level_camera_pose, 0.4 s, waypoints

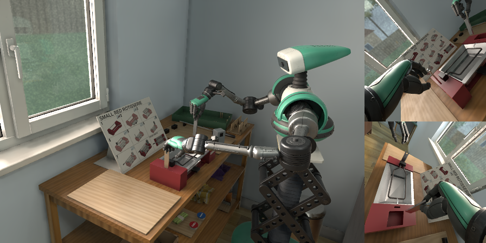R 105 556 1474, -13 99 -7, -83 -15 -54, 0, tips 15 36 124, 17 50 124, 6 45 62, -10 43 56, -22 42 51. L 3 588 1093, -23 90 36, 52 43 -74, 26, tips 15 -39 125, 21 -80 126, 4 -80 125, -12 -81 122, -28 -83 109. Base. Camera 789, 2 37 93, 100 -5 0
R526639618487599493417485446000t500500500i500500500m500500500r500500500l500500500 L501647523477590536552543426026t500500500i500500500m500500500r500500500l500500500 B500500500

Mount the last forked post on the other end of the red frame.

R530642607489599492426487435001t507528487i505476486 Li501499500r500501500l500501501
